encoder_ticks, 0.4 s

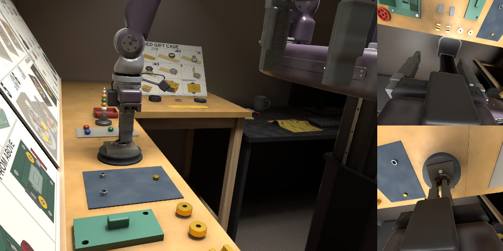R joints 5 51 25 86 1 18 -6, 460 -224 58, -1 0 -100, 0 -100 0, 11. L joints 4 4 21 119 0 36 -4, 357 210 287, 0 0 -100, 0 -100 0, 94. Torso joints 879. Base. Camera 600 475 304, -39 -88 -28, -92 37 10
2106,2624,2333,3032,2054,2256,1981,11,2094,2092,2286,3405,2048,2457,2002,94,879,0,0,2048

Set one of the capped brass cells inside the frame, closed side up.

2106,2629,2334,3028,2054,2253,1982,7,2094,2092,2286,3405,2048,2457,2002,94,879,0,0,2048
